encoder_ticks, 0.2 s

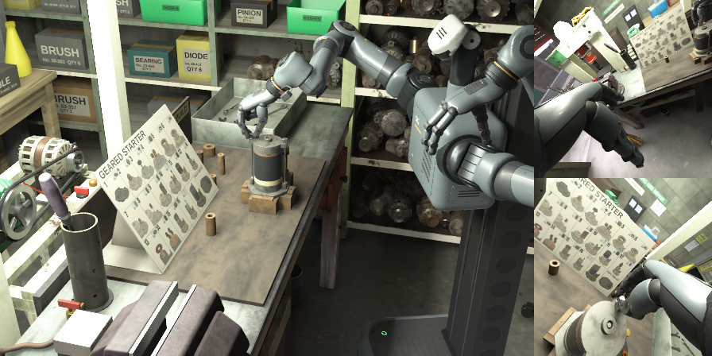R joints 103 68 -81 120 73 -85 91, 580 -110 1027, 4 -1 -100, 96 -27 4, 5, tips 16 37 124, 25 58 125, 6 58 124, -13 42 57. L joints -66 83 136 114 126 -115 25, 207 422 1249, 0 1 -100, -100 0 0, 96, tips 17 13 122, 29 -106 123, 6 -107 125, -18 -107 121. Torso joints 516. Base. Camera 675 1584 1848, -7 -87 -49, -100 8 -1
3221,2825,1122,3414,2876,1081,3082,5,16,37,124,25,58,125,6,58,124,-13,42,57,1301,2993,3598,3349,3476,738,2327,96,17,13,122,29,-106,123,6,-107,125,-18,-107,121,516,0,0,2048

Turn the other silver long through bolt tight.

3267,2713,1090,3323,2931,902,3336,0,18,50,119,24,51,122,6,54,122,-13,43,56,1301,2994,3598,3348,3476,738,2327,96,17,13,122,29,-106,123,6,-107,125,-18,-107,121,515,0,0,2048
